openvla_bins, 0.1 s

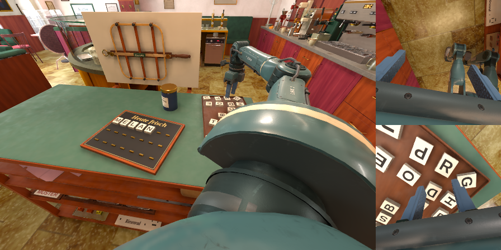R 223 -166 742, -1 77 64, 69 -46 56, 46. L -430 306 -19, 0 77 64, 57 -53 63, 110. Base. Head -55 40. Camera 412, 0 -77 -64

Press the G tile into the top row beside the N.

138 124 134 129 131 130 107 128 128 128 128 128 128 255 128 128 128 128 128
